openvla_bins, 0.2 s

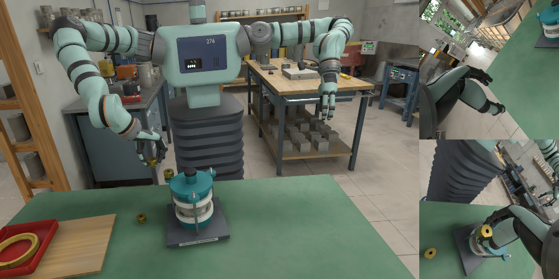R -163 60 736, 6 91 42, 78 -30 55, 24, tips 13 20 105, 20 57 105, 6 56 105. L 345 -82 773, 7 90 42, 18 -43 89, 56, tips 13 -5 105, 21 -73 106, 6 -73 105. Base. Camera 574, -7 -91 -42

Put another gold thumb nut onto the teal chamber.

165 138 101 130 141 135 30 129 129 127 128 128 128 128 128 128 128 128 128 128 128 128 177 128 128 128 128 128 128 128 128 128 128 128 128
